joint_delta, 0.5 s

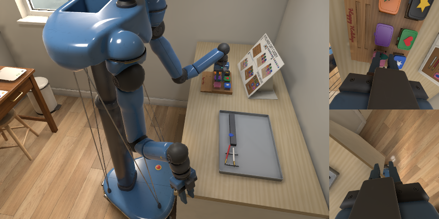R joints 40 -6 136 0 -114 0, 331 -427 960, 22 -18 -96, -64 -77 0, 28. L joints 34 19 97 0 -114 56, 462 476 914, 3 2 -100, 100 1 3, 25. Torso joints 697. Base. Camera 335 -897 1840, -14 73 -67, 99 17 -1

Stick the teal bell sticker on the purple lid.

R500500500500500500500 L559543425497513440498 B500500500
